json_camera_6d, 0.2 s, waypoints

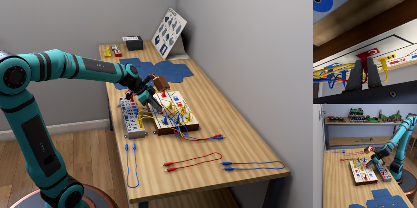R 14 21 1421, 65 68 34, 7 -51 86, 11. Camera 1604, 1 -86 -51
{"arm": {"position": [0.014, 0.021, 1.421], "rotation": [-0.754, 0.537, 0.380, 0.073, -0.506, 0.859], "gripper": 0.011}}

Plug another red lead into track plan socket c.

{"arm": {"position": [0.016, 0.026, 1.422], "rotation": [-0.766, 0.525, 0.372, 0.074, -0.502, 0.862], "gripper": 0.000}}
